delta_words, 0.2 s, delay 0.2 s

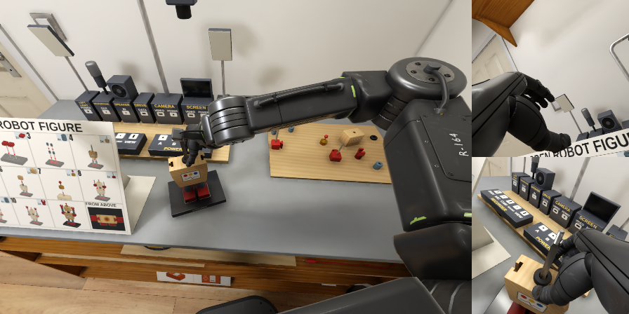R -120 348 317, -40 91 -13, -32 -1 95, 23, tips 13 15 104, 13 64 105, 5 37 62, -8 34 54, -18 34 48. L -440 170 242, 1 59 80, 26 77 -58, 50, tips 13 -8 104, 17 -71 106, 3 -70 105, -11 -71 102, -23 -72 92. Base. Head -12 48. Camera 1353, 0 74 67, 100 0 0

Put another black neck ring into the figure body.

R right 10 up 75 away 3 cw 1 close 1t500501500i500500500m500500500r500499501l500499501 L right 0 tipaway 0t500500500i500500500m500499500r500500500l500500500 B500500500
